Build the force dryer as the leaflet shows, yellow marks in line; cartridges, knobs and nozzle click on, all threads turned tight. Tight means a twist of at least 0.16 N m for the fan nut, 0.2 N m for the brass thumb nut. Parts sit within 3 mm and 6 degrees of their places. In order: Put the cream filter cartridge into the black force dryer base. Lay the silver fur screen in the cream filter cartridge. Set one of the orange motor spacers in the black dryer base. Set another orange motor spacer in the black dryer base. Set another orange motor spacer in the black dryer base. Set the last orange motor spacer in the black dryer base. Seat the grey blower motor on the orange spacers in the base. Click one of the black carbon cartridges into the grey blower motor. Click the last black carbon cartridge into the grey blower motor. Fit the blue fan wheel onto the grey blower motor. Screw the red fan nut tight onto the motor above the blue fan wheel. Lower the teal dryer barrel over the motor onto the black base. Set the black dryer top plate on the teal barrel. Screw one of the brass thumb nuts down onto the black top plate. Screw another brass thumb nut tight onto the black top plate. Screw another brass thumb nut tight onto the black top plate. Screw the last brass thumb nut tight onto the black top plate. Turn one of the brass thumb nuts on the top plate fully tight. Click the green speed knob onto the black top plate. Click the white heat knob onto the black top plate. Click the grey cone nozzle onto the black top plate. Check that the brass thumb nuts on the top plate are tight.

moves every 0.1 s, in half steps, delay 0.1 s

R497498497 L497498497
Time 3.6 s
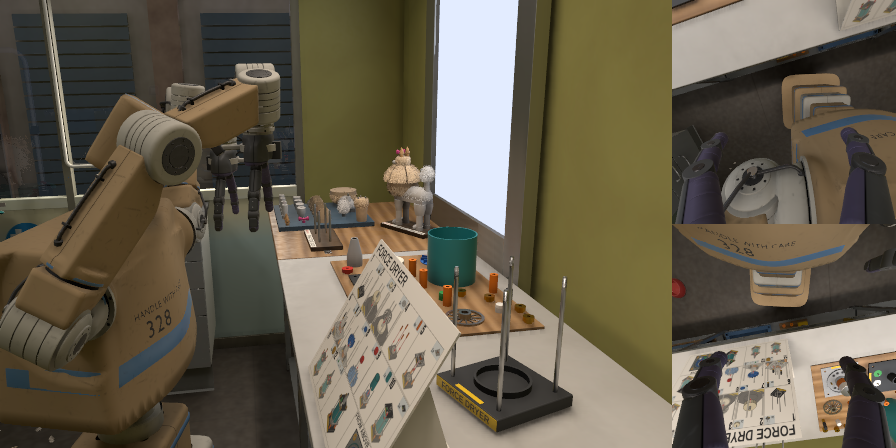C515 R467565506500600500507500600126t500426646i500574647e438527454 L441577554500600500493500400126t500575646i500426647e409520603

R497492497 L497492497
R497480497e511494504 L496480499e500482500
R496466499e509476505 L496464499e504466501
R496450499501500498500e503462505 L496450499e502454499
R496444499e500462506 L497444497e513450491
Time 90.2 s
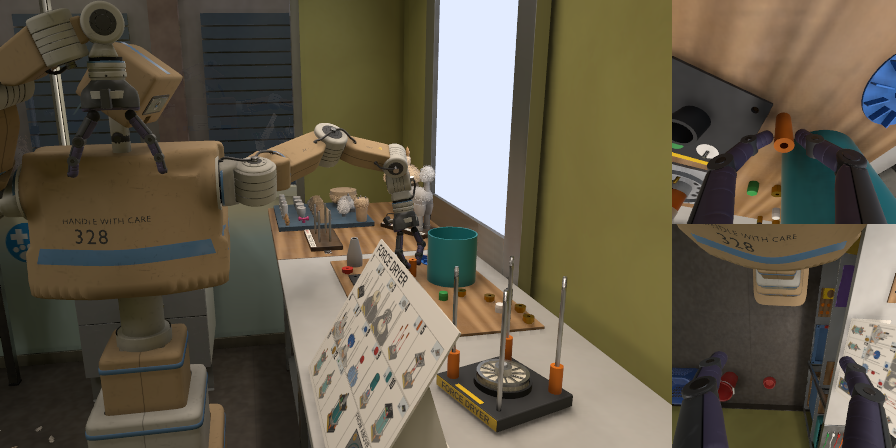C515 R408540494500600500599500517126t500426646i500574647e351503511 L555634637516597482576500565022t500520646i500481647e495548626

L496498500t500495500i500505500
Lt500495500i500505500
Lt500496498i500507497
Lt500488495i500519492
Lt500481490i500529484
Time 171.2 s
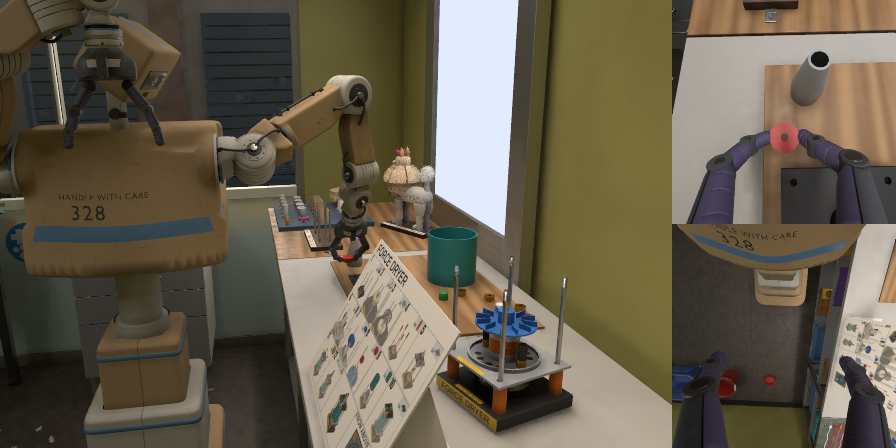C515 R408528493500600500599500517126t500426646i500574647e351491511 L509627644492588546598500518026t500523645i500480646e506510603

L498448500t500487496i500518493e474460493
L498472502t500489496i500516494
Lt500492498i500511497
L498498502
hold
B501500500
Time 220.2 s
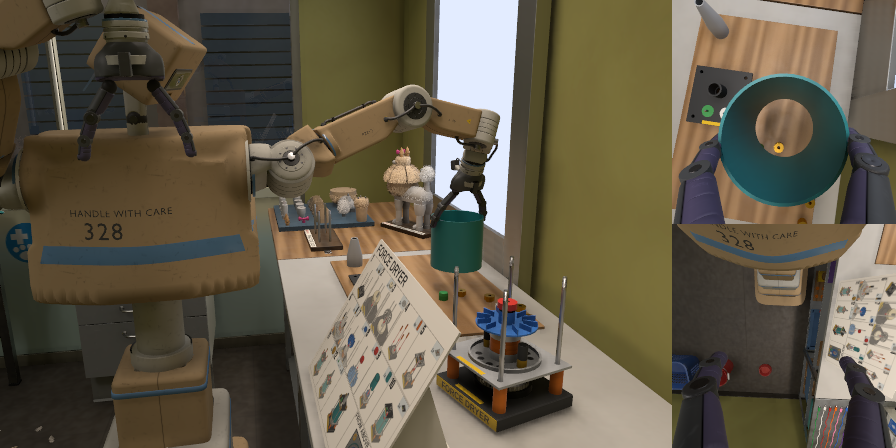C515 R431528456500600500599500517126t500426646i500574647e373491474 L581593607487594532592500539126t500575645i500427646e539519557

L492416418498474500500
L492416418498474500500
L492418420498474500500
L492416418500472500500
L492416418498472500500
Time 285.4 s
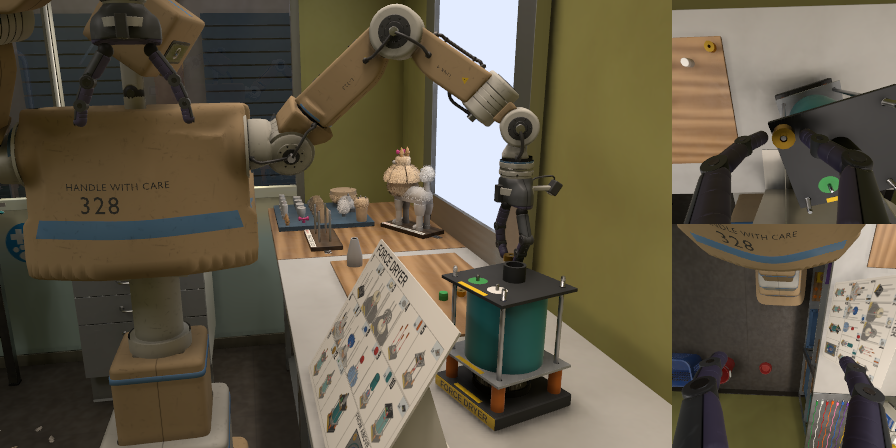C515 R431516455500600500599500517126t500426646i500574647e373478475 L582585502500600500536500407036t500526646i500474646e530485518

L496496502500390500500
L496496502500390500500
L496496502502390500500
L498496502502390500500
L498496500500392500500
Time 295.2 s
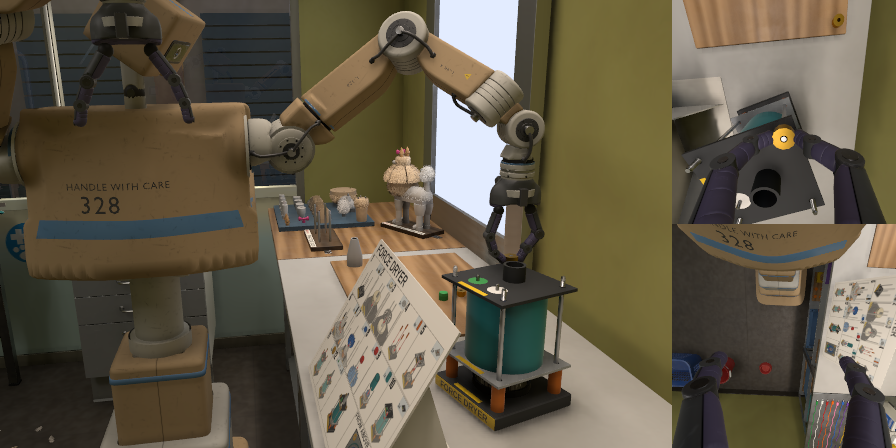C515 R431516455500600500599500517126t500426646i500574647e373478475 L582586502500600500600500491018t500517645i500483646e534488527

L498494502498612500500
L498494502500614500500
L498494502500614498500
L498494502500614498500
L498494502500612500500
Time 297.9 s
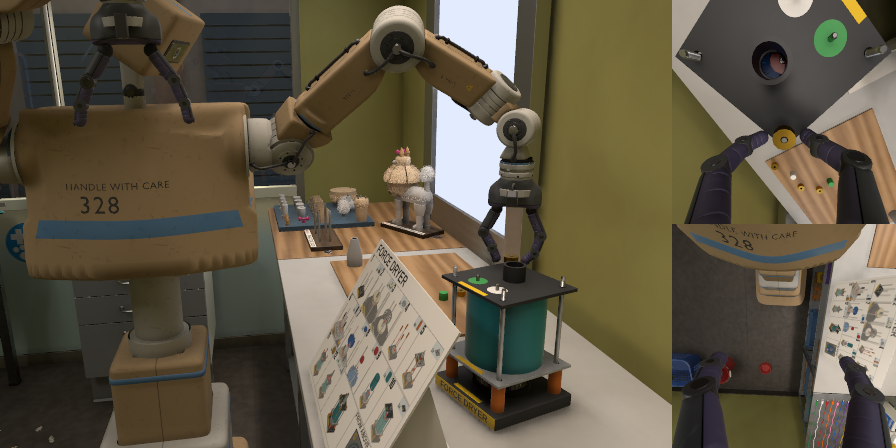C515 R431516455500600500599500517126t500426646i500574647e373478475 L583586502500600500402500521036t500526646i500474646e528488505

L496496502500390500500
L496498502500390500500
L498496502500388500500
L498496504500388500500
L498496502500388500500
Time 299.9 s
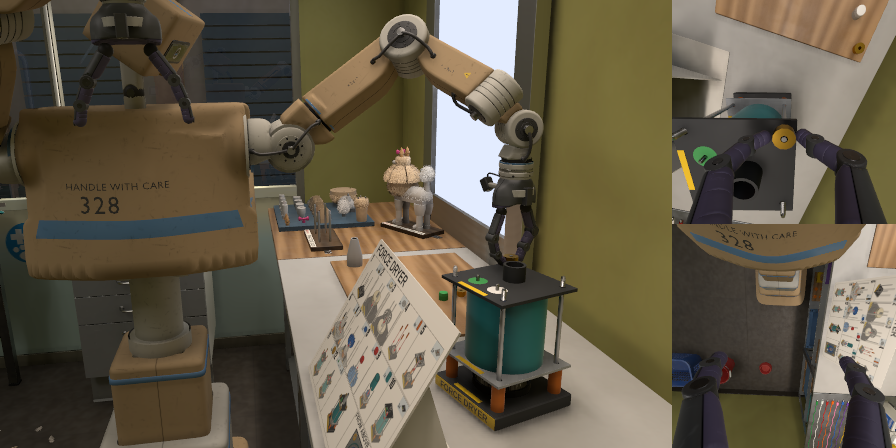C515 R431516455500600500599500517126t500426646i500574647e373478475 L583586502501600500577500564025t500520646i500478646e536492532

L496498502500436500500t500494500i500504500
L496498502500474500500t500492497i500510497
Lt500479490i500529487
Lt500468481i500544472
L496496502500508500500t500465478i500547467
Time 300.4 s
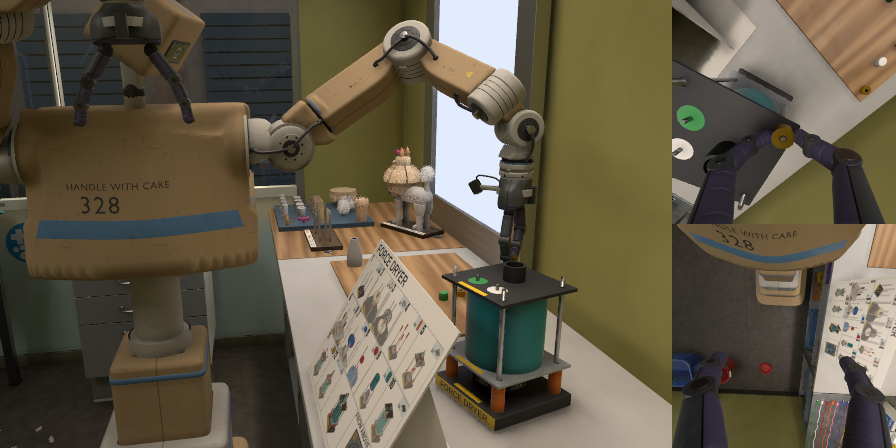C515 R431516455500600500599500517126t500426646i500574647e373478475 L583586502500600500555500583019t500517646i500481646e537493533

L496496502500544500500t500465479i500547468
L496494500500584500500
L494494500500608500500
L494494502500612500500
L494494502500612500500
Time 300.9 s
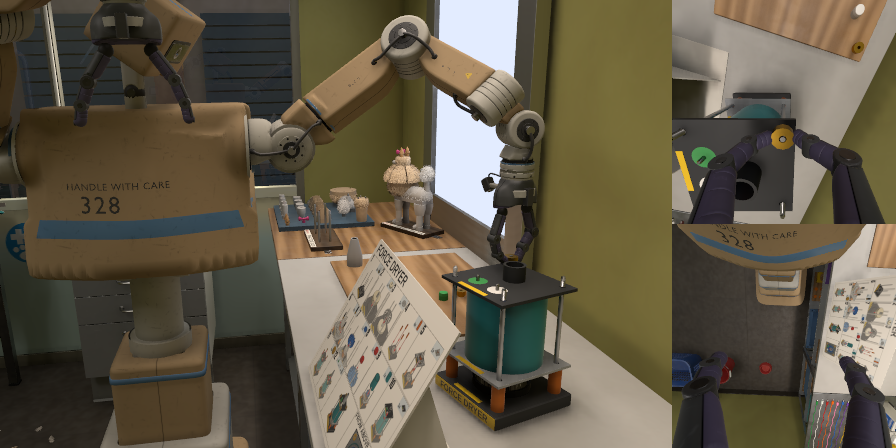C515 R431516455500600500599500517126t500426646i500574647e373478475 L583586502500600500596500528018t500516645i500481645e535490530

L494494502500610500500e489486470
L494494504500610500500
L496494504500610500500
L496494504500612500500
L496494504500612500500
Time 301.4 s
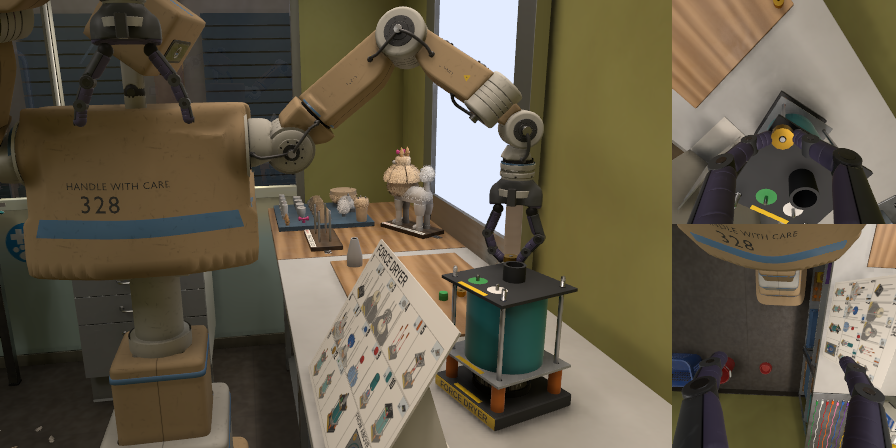C515 R431516455500600500599500517126t500426646i500574647e373478475 L583586502499600500575501434018t500516645i500481646e532487523

L496494504500610498500
L496494506500610498500
L498494506500608500500
L498494506500610500500
L498494504500610500500
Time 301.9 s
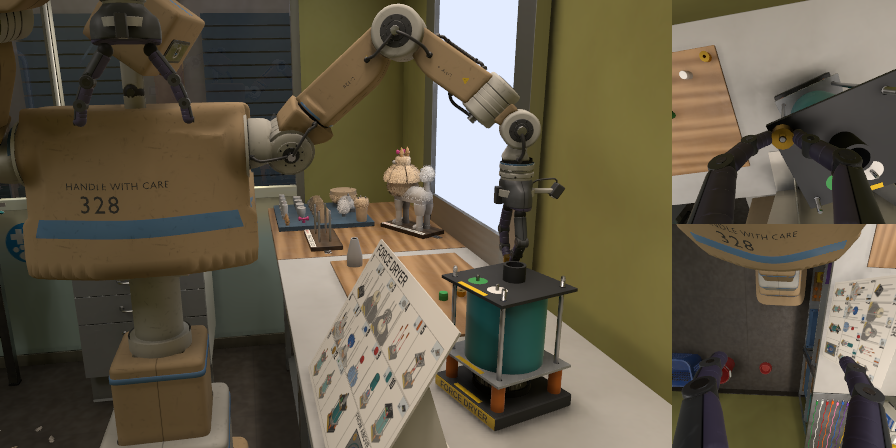C515 R431516455500600500599500517126t500426646i500574647e373478475 L582586502500600500485500401018t500516645i500481646e530485517

L500494504500610500500
L500494504500612500500
L500494504500610498500
L500494504500612498500
L500494504500612500500t500473486i500538479
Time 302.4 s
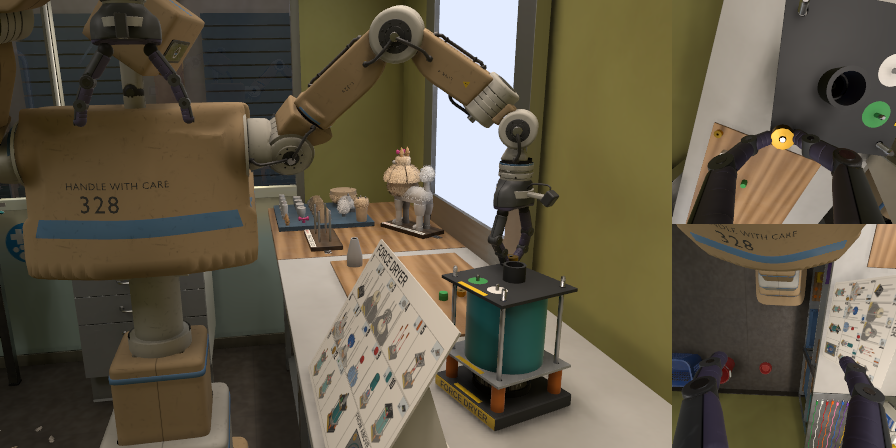C515 R431516455500600500599500517126t500426646i500574647e373478475 L582586502500600501409500459018t500516645i500481646e528486510

L500494502500612500500t500490496i500515495
L500494502498604500500t500501500i500499500
L500496502498566500500t500503500i500497500
Lt500504500i500495500
L498496502t500507500i500493500
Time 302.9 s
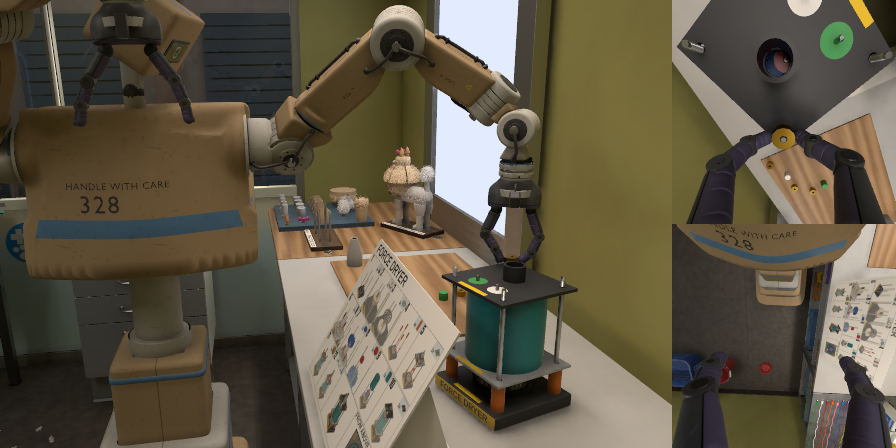C515 R431516455500600500599500517126t500426646i500574647e373478475 L582586502500600500404500527025t500520646i500479646e528488505

Lt500508500i500496501
Lt500505500
L496496502500494500500
L496496502500458500500t500499500e502504502
L498496502500416498500
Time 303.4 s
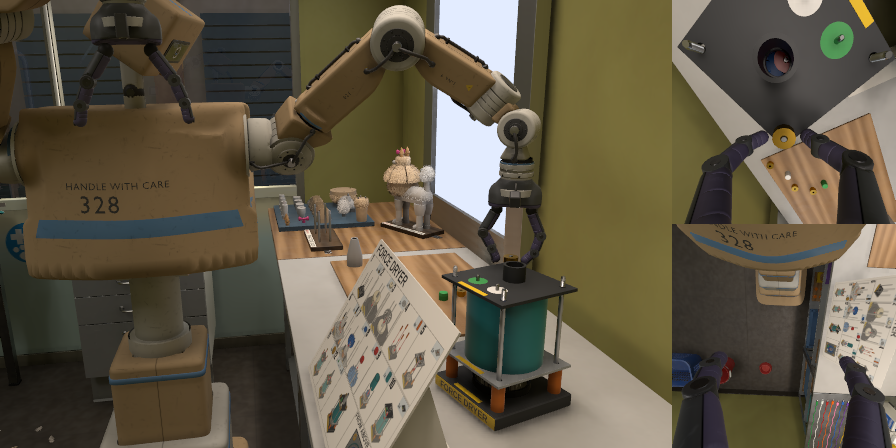C515 R431516455500600500599500517126t500426646i500574647e373478475 L582586502500600500401500516036t500527646i500474647e528488505

L498496502500392498500
L496496500500388500500
L496496502500384500500
L498496502500388500500
L498496502500388500500
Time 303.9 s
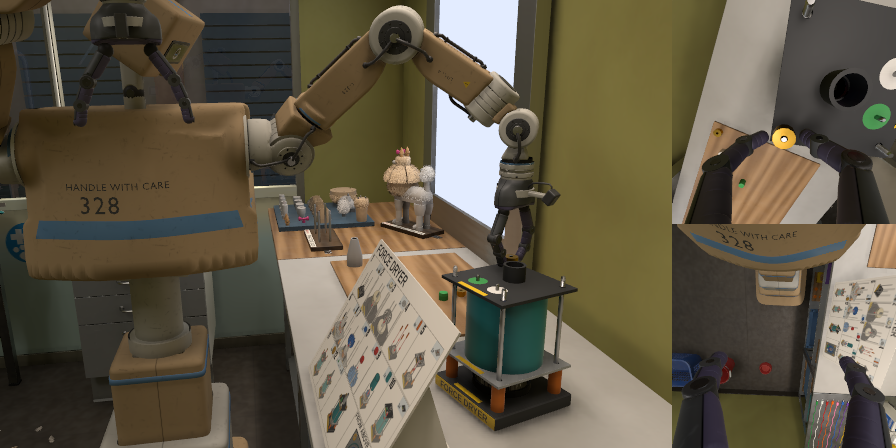C515 R431516456500600500599500517126t500426646i500574647e373478475 L583586502500600500434500425035t500526646i500474647e529486512

L496496502500388500500
L496496502500388500500
L496496502500386498500
L498496502500384500500
L498496502500386500500
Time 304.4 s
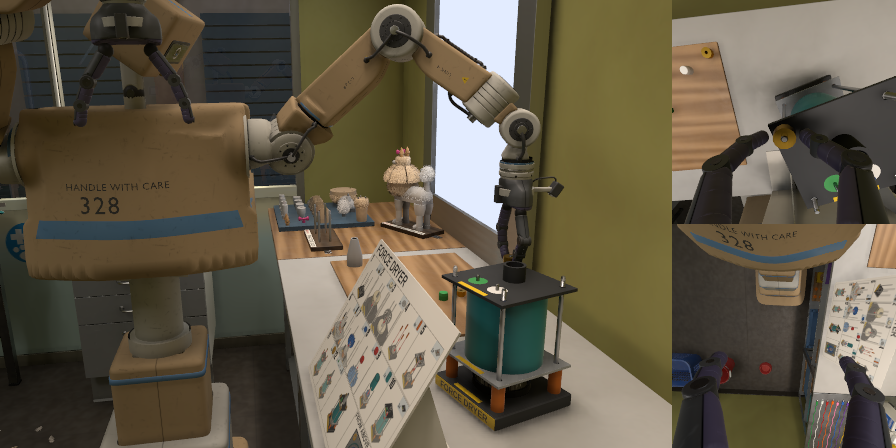C515 R431516455500600500599500517126t500426646i500574647e373478475 L582586502500600500530500405035t500526646i500474647e531486520

L498498500500386500500
L496498500502386500500
L496496502502388500500
L498496502500388500500
L498496502500384500500
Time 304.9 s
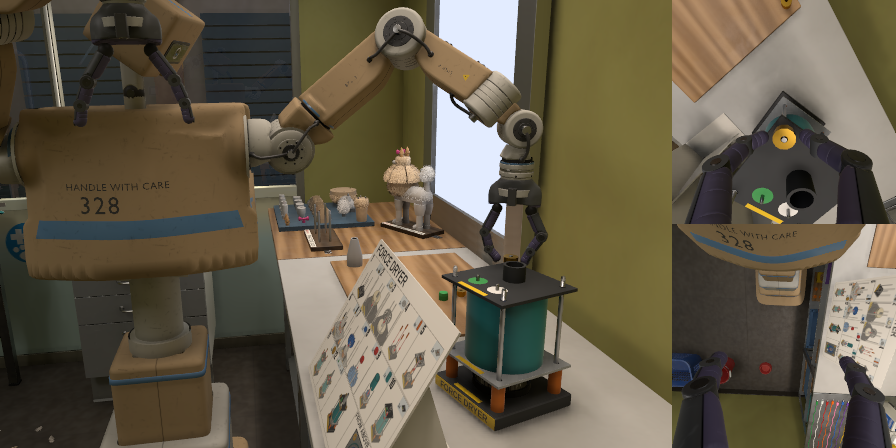C515 R431516455500600500599500517126t500426646i500574647e373478475 L582586502500600500597500477035t500526646i500474647e533488527

L496496502500386500500
L496496502500386500500e512514514
L498496502500386500500
L498498502500388500500
L496498502500388500500t500496500i500505500
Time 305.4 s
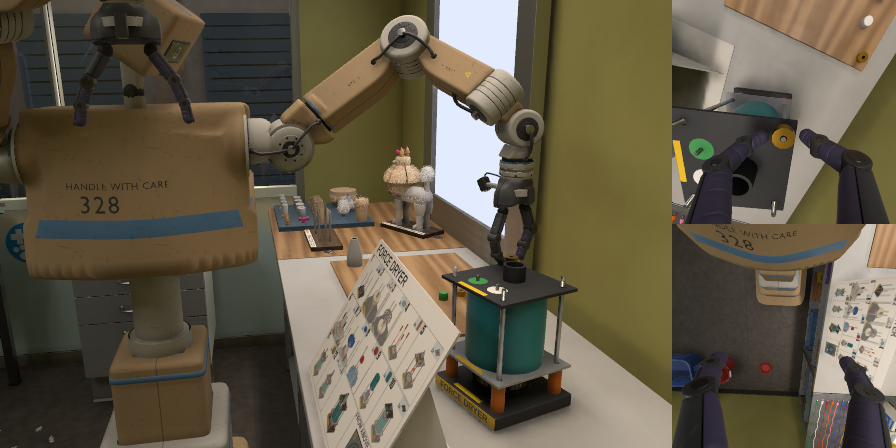C515 R431516455500600500599500517126t500426646i500574647e373478475 L583586502500600500570500571035t500526646i500474647e537492532

L496496502500386500500t500495500
L498496502500388500500i500506500
L496498500500386500500t500495500i500506500
L496498502500390500500t500496500i500506500
L498496502500430500500t500496499i500507498
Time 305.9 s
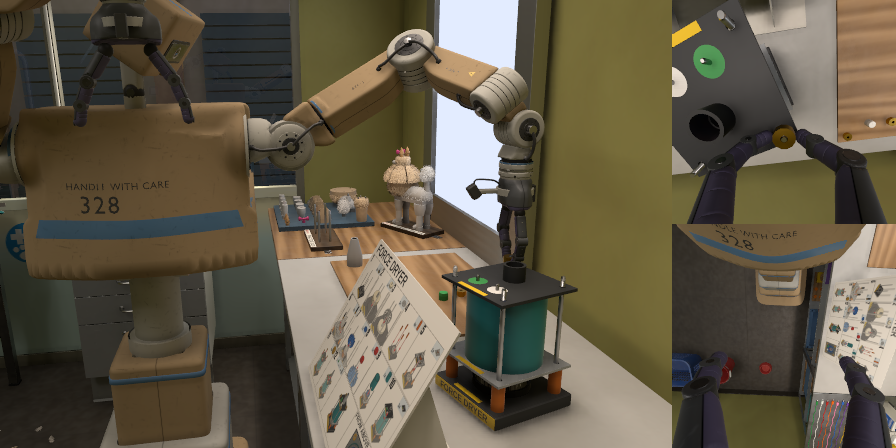C515 R431516455500600500599500517126t500426646i500574647e373478475 L582586502500600500475500597023t500520646i500480647e540498537

L498496502500472500500t500483492i500527487
Lt500471484i500542473
L496496502t500466480i500547466
Li500547467
hold
hold
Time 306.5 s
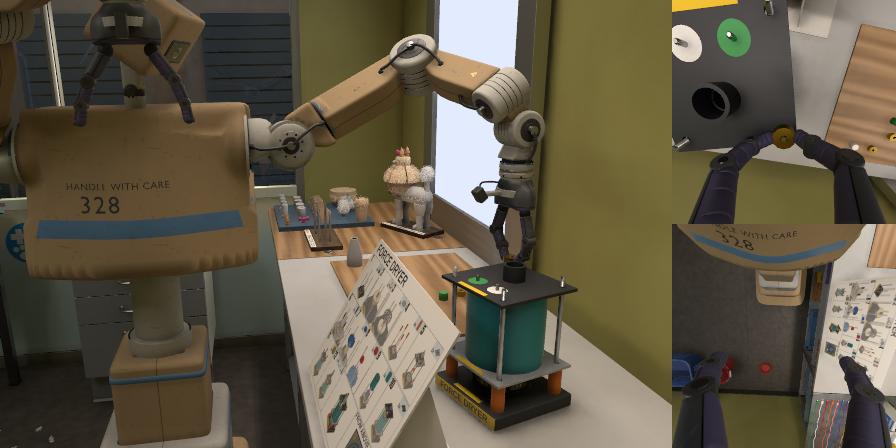C515 R431516456500600500599500517126t500426646i500574647e373478475 L583586502500600500463500593018t500518645i500483646e541499537

L496492500
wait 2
L496492502500544500500e494486486
L496492502500590500500
L496492502500610500500
L496492502500610500500
L496492502500610498500
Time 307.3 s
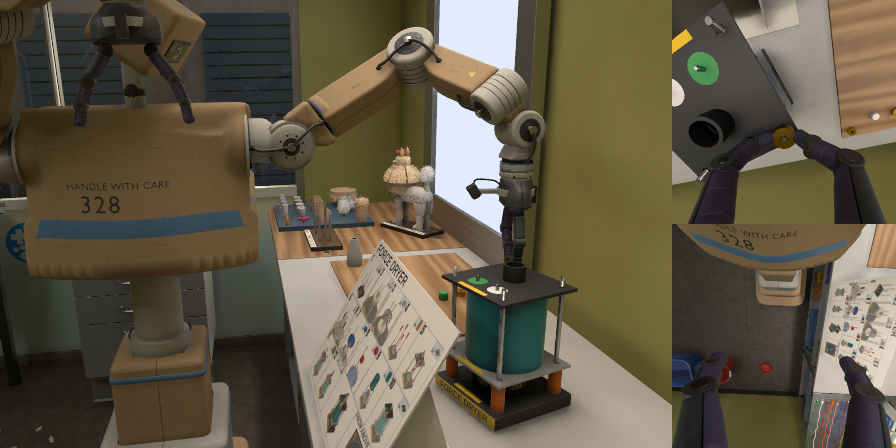C515 R431516455500600500599500517126t500426646i500574647e373478475 L583586502500600500523500597018t500518645i500483646e538494534

L496492502500612498500
L496492502500612500500
L496492502500610500500
L496492502500610500500
L496492502500612498500
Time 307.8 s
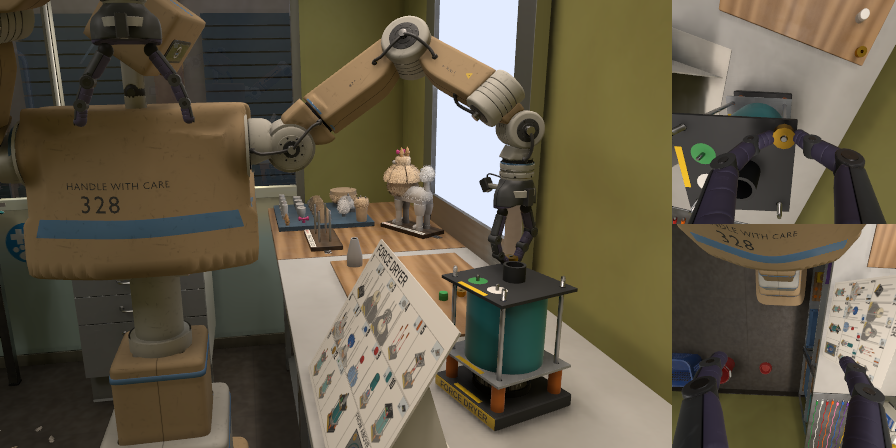C515 R431516455500600500599500517126t500426646i500574647e373478475 L582586502499600500595501532018t500517645i500483646e535490529

L496492502500610498500e487486470
L496492502500610500500e487488468
L496492502500612500500e489492468
L498492502500610500500
L498492504500610498500
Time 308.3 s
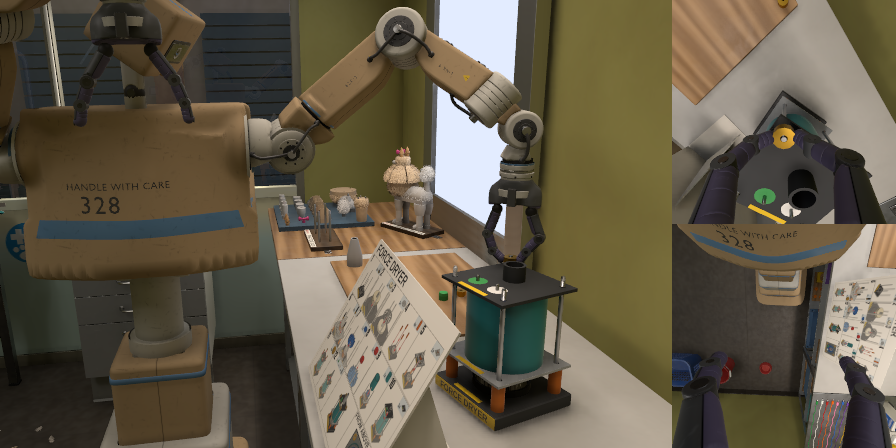C515 R431516455500600500599500517126t500426646i500574647e373478475 L582586502499600500578501438018t500517645i500483646e532487522

L498492502498612498500
L498492502498612500500
L498492502500612500500
L498492502500610500500
L498492502500612500500
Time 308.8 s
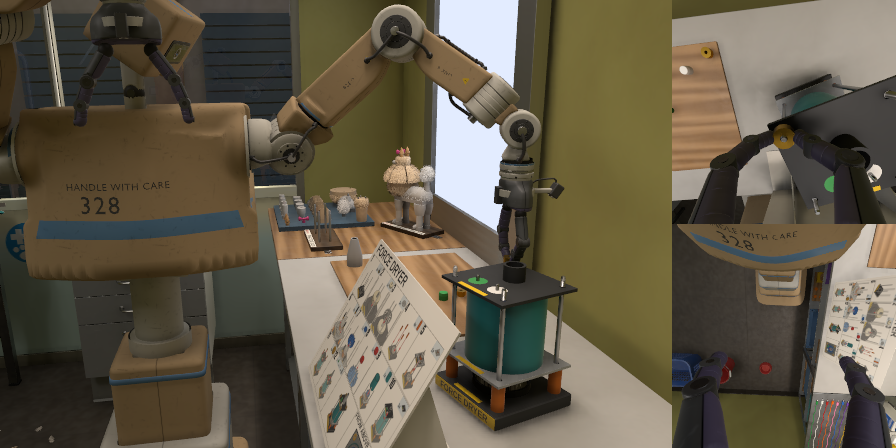C515 R431516456500600500599500517126t500426646i500574647e373478475 L582586502500600501490501400018t500517645i500483646e529486516

L498492502498612500500
L498492502498612500500
L498492502500612500500
L498492500500610498500
L498492500498610500500
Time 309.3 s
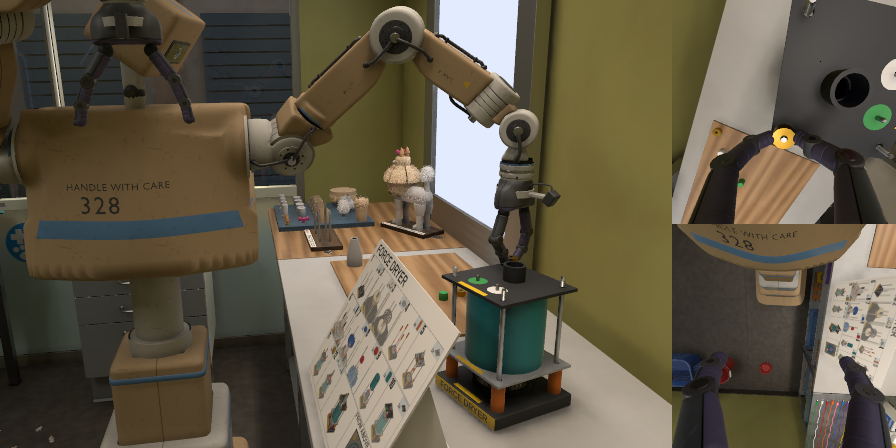C515 R431516456500600500599500517126t500426646i500574647e373478475 L582586502500600501410500456018t500517645i500483646e528486509

L496492500498604500500
L496492500500566500500
L496492500500526500500
hold
hold
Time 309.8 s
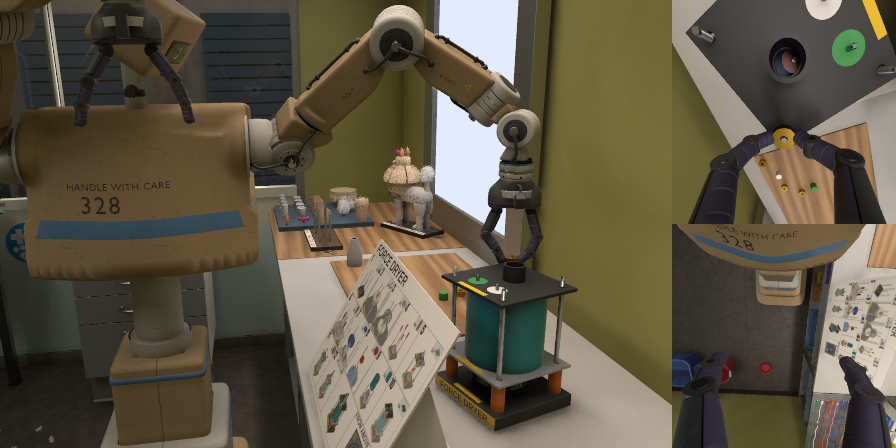C515 R431516455500600500599500517126t500426646i500574647e373478475 L582586502500600501401500515018t500517645i500483646e528487505

L496494500t500474487i500538478
Lt500491497i500514495
Lt500501500i500499500
Lt500503500i500497500
L496496502t500505500i500496500
L496494504500496500500t500507500i500493499
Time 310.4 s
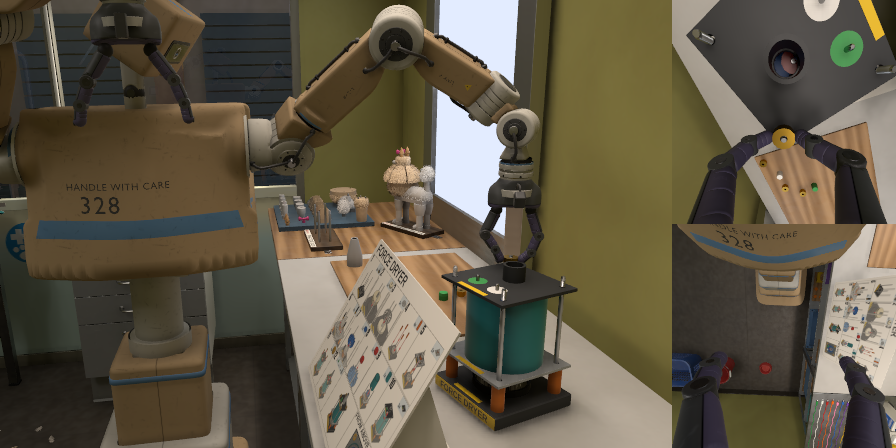C515 R431516455500600500599500517126t500426646i500574647e373478475 L582586502500600500401500515025t500521645i500479647e528487505

L498476512498480500500i500494500
L501462522496462500500t500506501i500493500e497476546
L503480548492446500500e508482564
L506514574492436500500e522502565
L510540588492432498500
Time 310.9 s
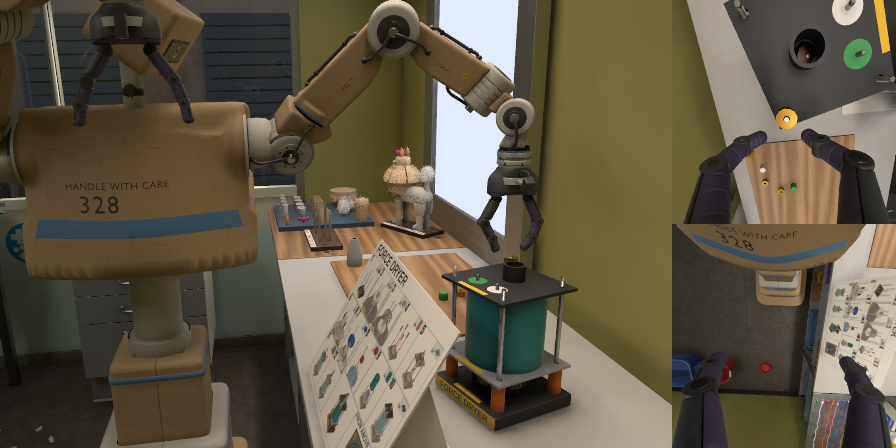C515 R431516456500600500599500517126t500426646i500574647e373478475 L583583511501600496402500479040t500529646i500472646e528484517

L514544588494432496500
L513546590494432496500
L511546592494432494500
L511544590496432494500
L511544590496432494500
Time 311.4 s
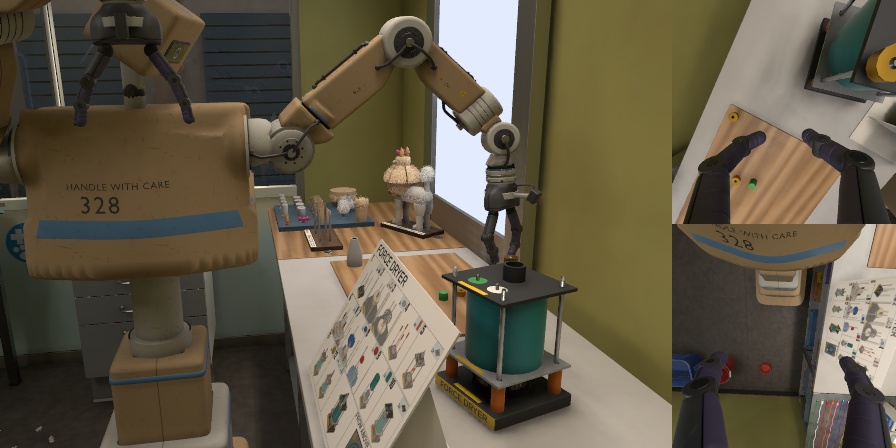C515 R431516456500600500599500517126t500426646i500574647e373478474 L588596534508599492433500426041t500529646i500471646e535489533

L513546590496432492500
L513546590498434490500
L511544588500434492500
L511546590500432492500
L513544588500432490500
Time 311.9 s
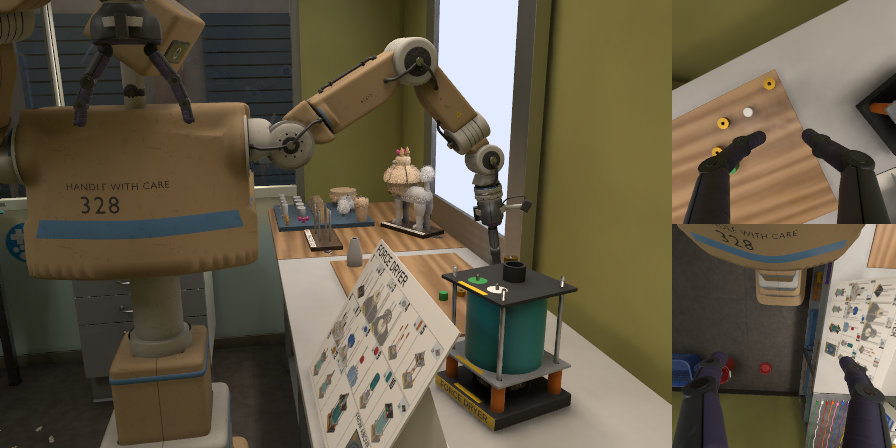C515 R431516455500600500599500517126t500426646i500574647e373478474 L592609557517598498488500401041t500529646i500471646e539499546

L513546590502430490500
L512544588502432492500
L513546588504432492500
L512548586504434492500
L510552580504438492500
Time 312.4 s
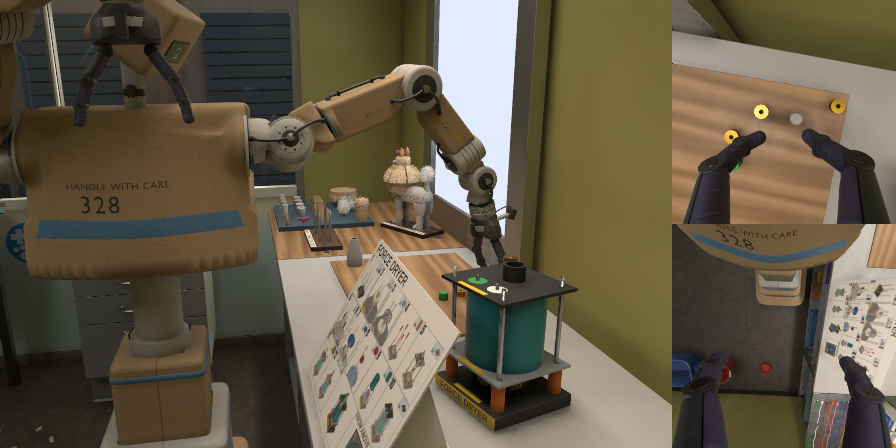C515 R431516455500600500599500517126t500426646i500574647e373478474 L596622580522597512548500412041t500529646i500471646e543513554

L508552554504458494500
L503548528504480498500
L500528510502494498500
L498508502502498498500
L496496500
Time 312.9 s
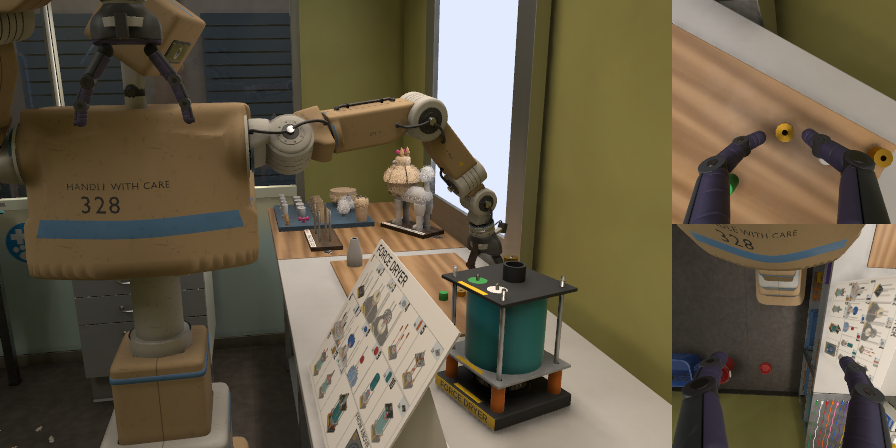C515 R431516455500600500599500517126t500426646i500574647e373478474 L597632588521596518565500424041t500529646i500471646e545524555

hold
L498498502t500499500
L498512500t500495499i500507499
L498526498500500502500t500498500i500503500
L500530498t500493498i500509498e513546476
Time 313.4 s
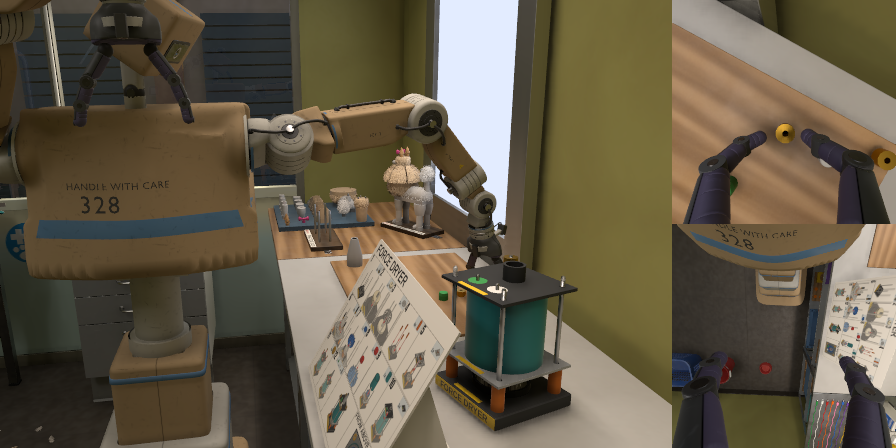C515 R431516456500600500599500517126t500426646i500574647e373478474 L597635588521596518565500424034t500526646i500475646e546528554

L504522498500502498500t500501500i500499500e517550458
L496516500500500498500i500499501e517546456
L490510500t500503501
hold
hold
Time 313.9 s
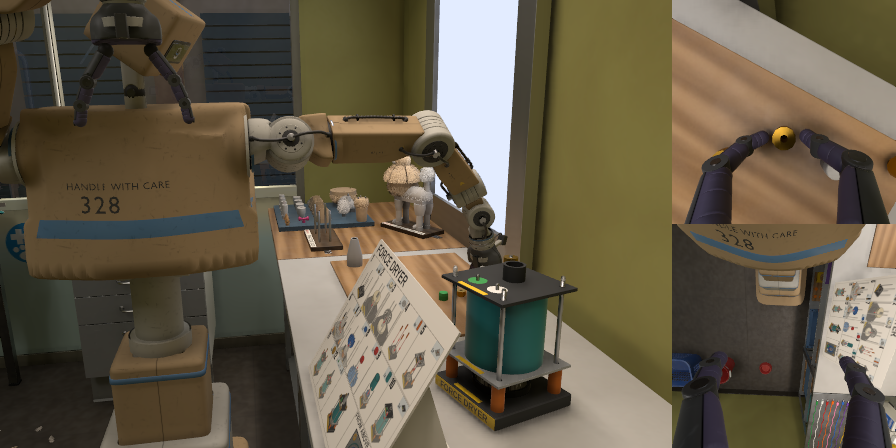C515 R431516455500600500599500517126t500426646i500574647e373478474 L597640588521596518565500424035t500526646i500475647e549536547

Lt500495500i500505500
hold
Lt500495500i500505500
Lt500495500i500505500
Lt500495500i500505500
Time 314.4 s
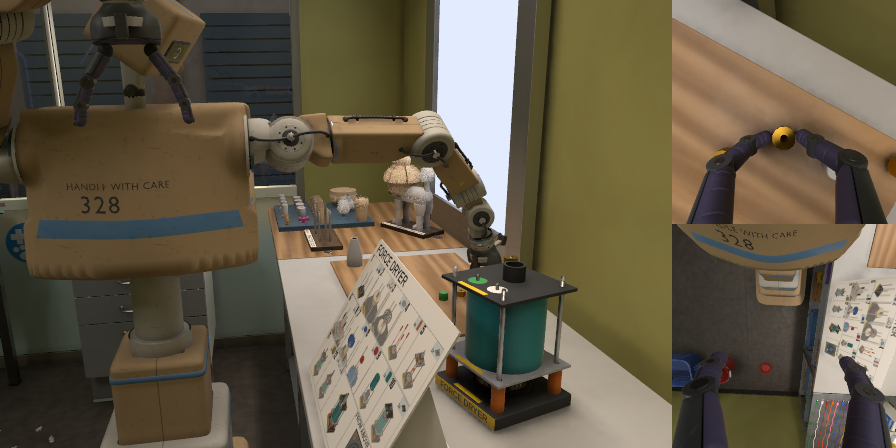C515 R431516455500600500599500517126t500426646i500574647e373478474 L597640588521596518565500424024t500521646i500480647e549536547

L496494500500500502500t500495500i500505500
Lt500496498i500508497
Lt500490496i500518493
Lt500484492i500526487
Lt500483493i500525489
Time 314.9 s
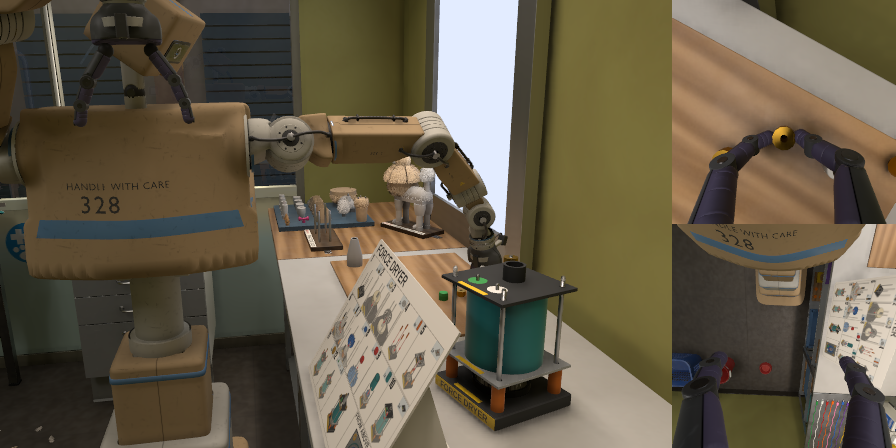C515 R431516455500600500599500517126t500426646i500574647e373478474 L597640588520596518565501424020t500519646i500483646e549536547

Lt500482493i500525489
Lt500483493
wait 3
L496496498
L496498496
hold
hold
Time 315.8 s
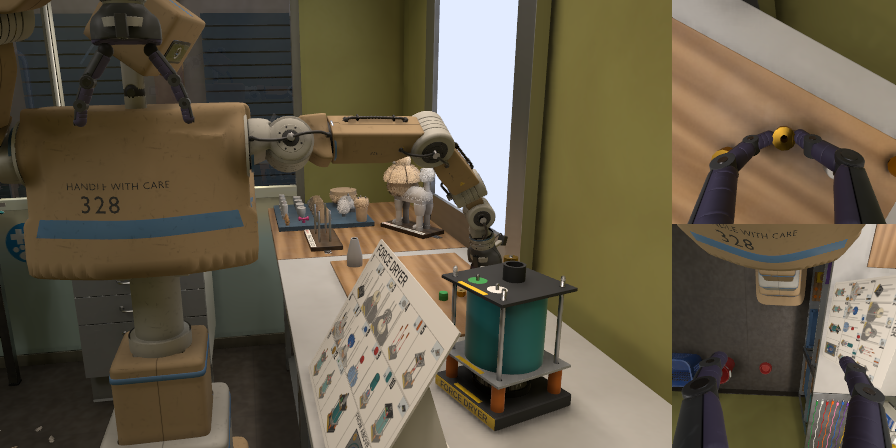C515 R431516455500600500599500517126t500426646i500574647e373478474 L597640587520596518565501424019t500518645i500483646e549536547

L496464498500482498500
L496430494500464498500e494428510
L491406478498448500500e490410498
L489402458500438502500e488416486
L486406436500434500500e487424478
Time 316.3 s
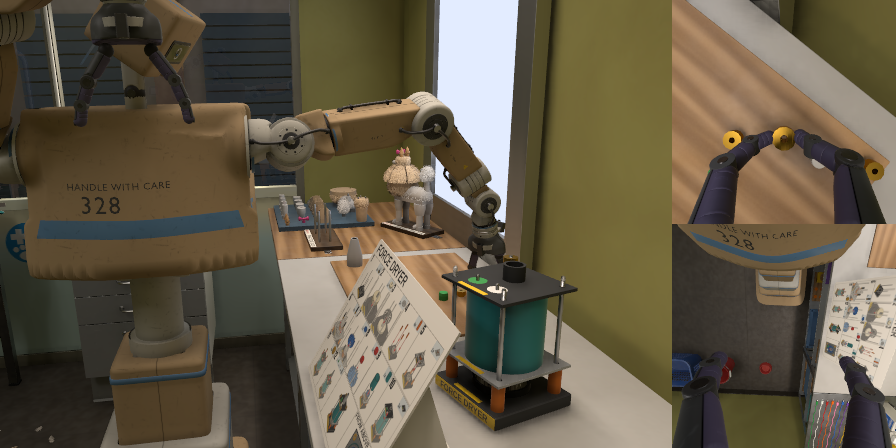C515 R431515456500600500599500517126t500426646i500574647e373478474 L596627585515596523583500445019t500518645i500483646e546518547

L482416424500434500500
L480424419498434502500
L480428419498434502500
L480428419498434502500
L478426417500432500500
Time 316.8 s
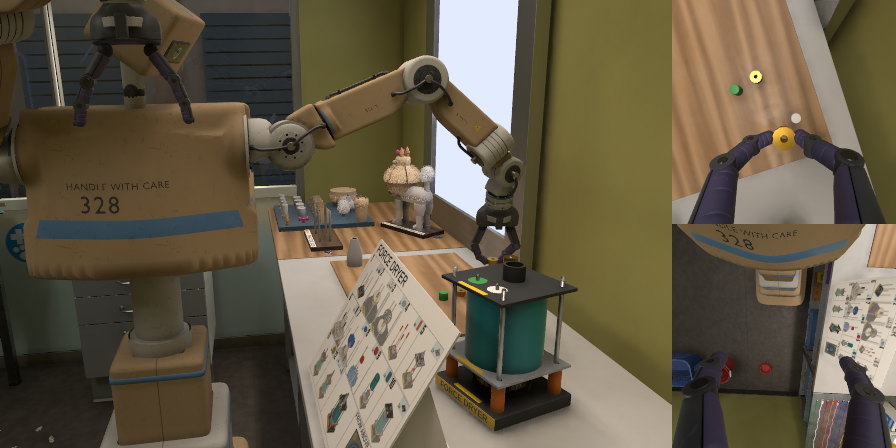C515 R431516455500600500599500517126t500426646i500574647e373478474 L592606564500596527600500500019t500518645i500483646e543503540

L478428419500434500500
L478428417498432502500
L480434417498432502500
L480438417498430502500
L478442415498430500500
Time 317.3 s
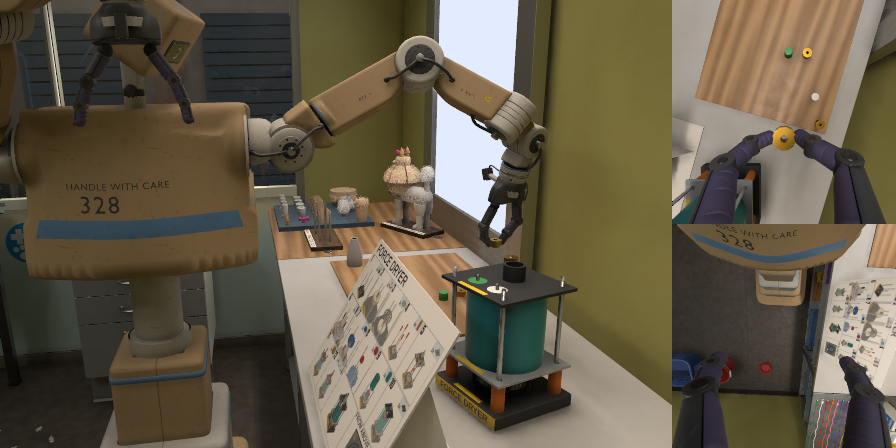C515 R431516455500600500599500517126t500426646i500574647e373478475 L587588542485596523582500557019t500518645i500483646e541498530

L476448415498428500500
L476454413498428502500
L478462415498430502500
L478468413498428500500
L476472415498428500500
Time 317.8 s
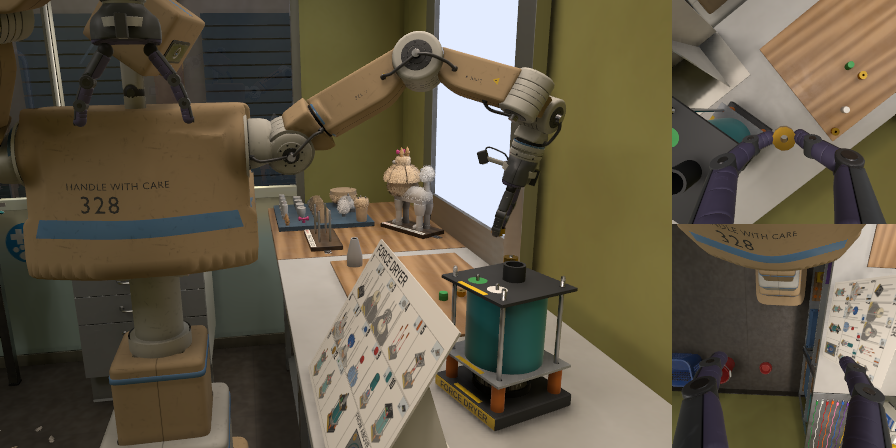C515 R431516455500600500599500517126t500426646i500574647e373478475 L581576518475596509533500594019t500518645i500483646e540498521

L476478417498428500500e498498492
L476484415498428502500e496492504
L474490415498430500500e498494516
L476494415498430500500e505502522
L476496415498430500500e507508524
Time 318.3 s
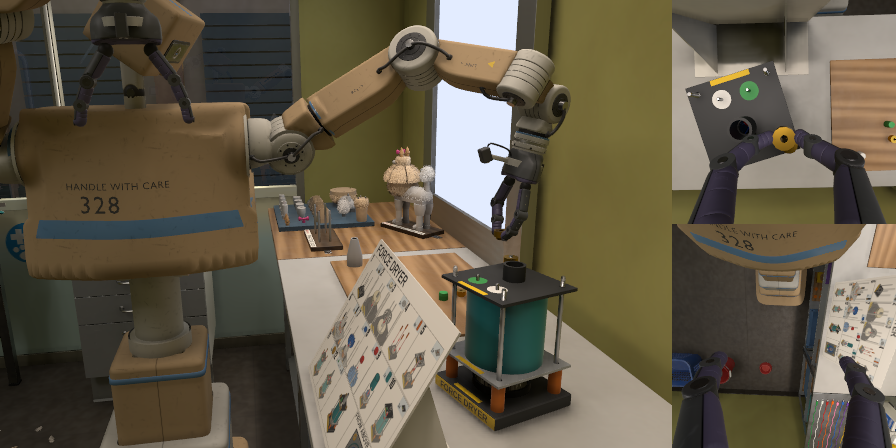C515 R431516455500600500599500517126t500426646i500574647e373478475 L575573495475596493471500596019t500518645i500483646e539496523

L475498413498430500500e511514524
L476498415498430498500e513518518
L476498415498430498500e512520510
L474500415498430500500e512522498
L476506419498434500500
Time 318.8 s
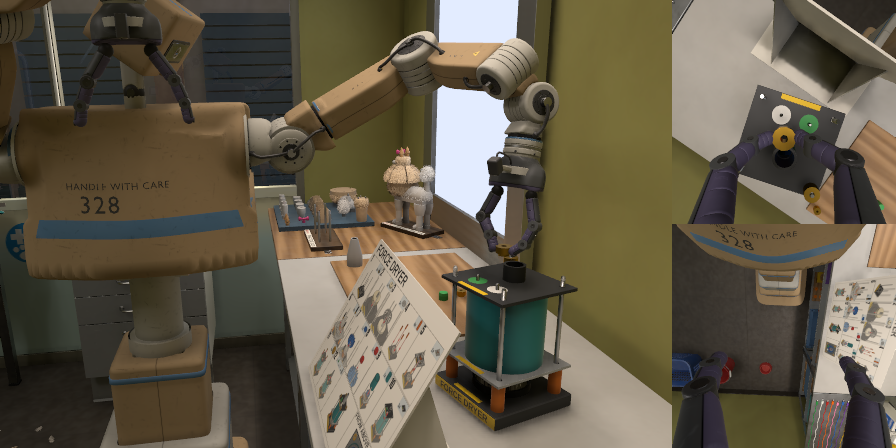C515 R431516455500600500599500517126t500426646i500574647e373478475 L570573471484597479420500561019t500518645i500483646e542500526

L482524440498452500500
L489538470498474500500
L496528490496488500500
hold
L496498502
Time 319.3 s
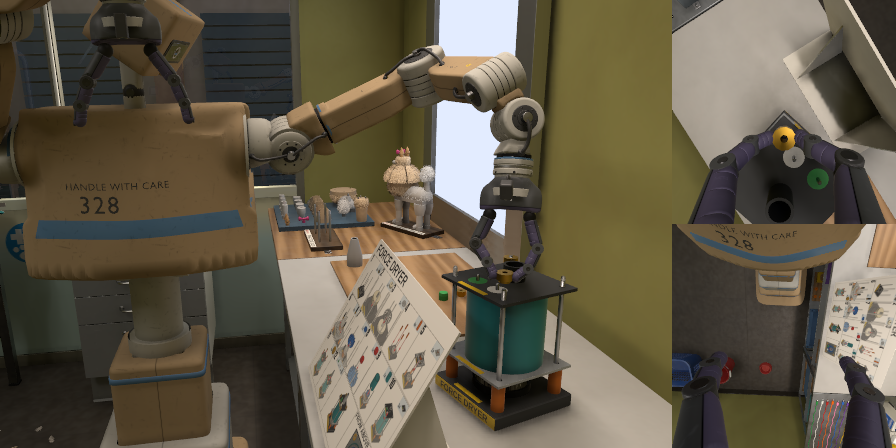C515 R431516455500600500599500517126t500426646i500574647e373478475 L568579460491596474406500534019t500518645i500483646e544505525

hold
hold
hold
L498498506
hold
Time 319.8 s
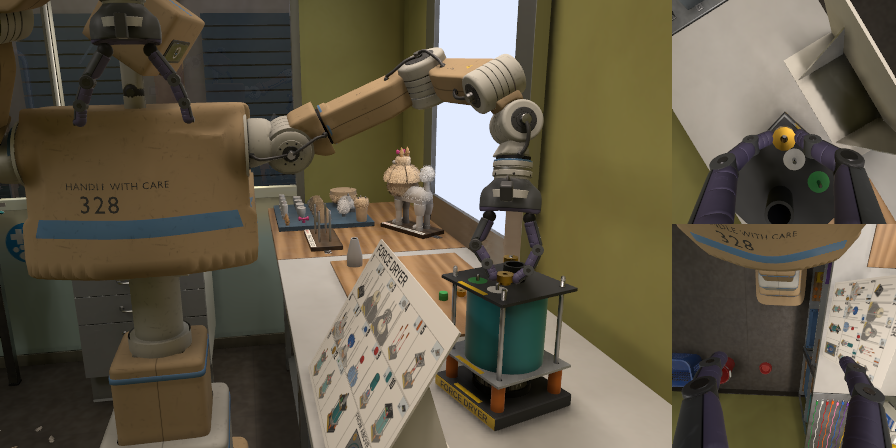C515 R431516455500600500599500517126t500426646i500574647e373478475 L567579460491596474406500534019t500518645i500483646e544505526

L498498506
hold
hold
hold
L496502502502500498500
L496510502
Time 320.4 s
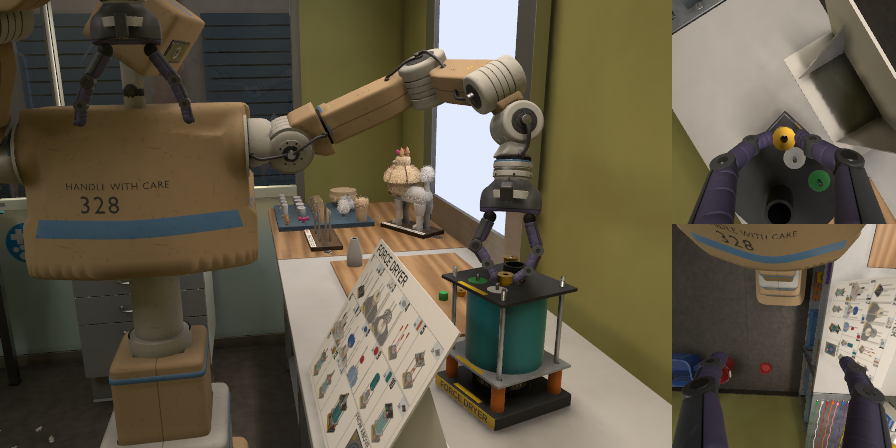C515 R431516455500600500599500517126t500426646i500574647e373478475 L568580460491596474406500534019t500518645i500483646e544505526

L496514502
L496514502
L496508502
hold
hold
